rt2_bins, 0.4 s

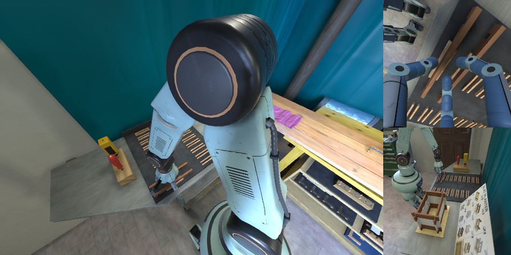R 283 111 65, 0 0 -100, 100 -1 0, 33, tips 0 -25 146, 21 12 147, -21 12 147. Base. Head -36 47. Camera 36 164 691, 55 -40 -73, -59 -81 0

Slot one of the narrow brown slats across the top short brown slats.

0 128 128 126 128 127 129 196 128 128 128 128 128 128 128 128 128 128 128 128 128 128
